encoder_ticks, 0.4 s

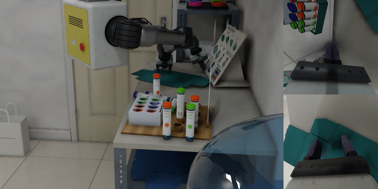R joints 80 -11 -111 64 74 -39 26, 544 235 883, 27 46 -84, 86 -51 0, 59. L joints 77 14 -97 45 84 -48 -96, 755 123 889, 40 -19 -90, -68 60 -43, 0. Torso joints 361. Base. Camera -741 -1607 1528, 49 80 -34, 85 -52 0
2956,1921,789,2772,2895,1609,2345,59,2923,2205,949,2555,3004,1499,956,0,361,0,0,2048

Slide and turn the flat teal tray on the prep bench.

2997,1988,780,2875,2878,1612,2385,60,2964,2303,926,2674,3018,1489,976,15,360,0,0,2048
